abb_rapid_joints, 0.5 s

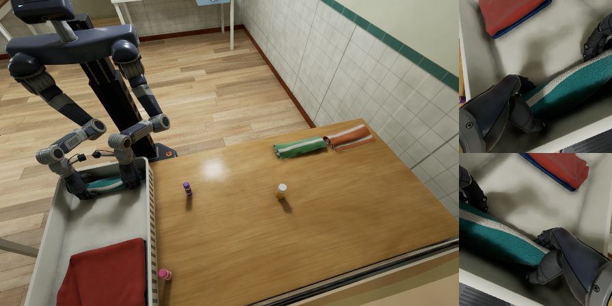R joints -43 40 49 88 -21 -99 -3, 500 -90 843, -36 17 -92, 93 -1 -36, 71, tips 15 5 125, 21 89 125, 3 92 126, -12 91 121, -28 91 109. L joints 15 38 -39 87 25 -98 34, 500 79 843, -36 -17 -92, -93 0 37, 70, tips 15 -5 124, 21 -89 125, 4 -92 126, -12 -92 121, -27 -91 109. Torso joints 554. Base. Camera 1124 440 1733, -58 15 -80, 26 96 -1
T_ROB_R: MoveAbsJ [-43.1,40.1,48.5,88.3,-21.0,-99.2,-3.4], vmax, fine, tool0;
T_ROB_R: g_MoveTo 70.9;
T_ROB_R: Set_thumb [15.1,4.6,124.6];
T_ROB_R: Set_index [21.2,89.1,125.4];
T_ROB_R: Set_middle [3.2,91.9,126.2];
T_ROB_R: Set_ring [-12.0,91.1,121.3];
T_ROB_R: Set_little [-27.6,91.2,108.5];
T_ROB_L: MoveAbsJ [15.0,37.6,-39.2,87.2,24.6,-97.9,34.0], vmax, fine, tool0;
T_ROB_L: g_MoveTo 70.3;
T_ROB_L: Set_thumb [14.8,-5.1,124.0];
T_ROB_L: Set_index [21.0,-89.2,125.4];
T_ROB_L: Set_middle [3.9,-91.6,125.9];
T_ROB_L: Set_ring [-12.3,-91.6,121.3];
T_ROB_L: Set_little [-27.4,-91.1,108.6];
Set_torso [554.5];
Set_base [0.0,0.0,0.0];

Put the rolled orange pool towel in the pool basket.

T_ROB_R: MoveAbsJ [-43.0,43.7,47.1,92.5,-22.9,-101.8,-5.0], vmax, fine, tool0;
T_ROB_R: g_MoveTo 69.5;
T_ROB_R: Set_thumb [15.2,4.7,124.7];
T_ROB_R: Set_index [21.2,89.0,125.5];
T_ROB_R: Set_middle [4.2,88.9,125.2];
T_ROB_R: Set_ring [-12.1,89.5,121.4];
T_ROB_R: Set_little [-27.9,91.1,108.6];
T_ROB_L: MoveAbsJ [14.5,40.7,-38.0,91.7,24.4,-100.7,35.3], vmax, fine, tool0;
T_ROB_L: g_MoveTo 69.5;
T_ROB_L: Set_thumb [14.8,-4.9,124.0];
T_ROB_L: Set_index [21.0,-89.0,125.4];
T_ROB_L: Set_middle [3.7,-88.7,125.6];
T_ROB_L: Set_ring [-12.1,-89.8,121.5];
T_ROB_L: Set_little [-28.0,-91.2,108.6];
Set_base [0.0,0.2,0.0];
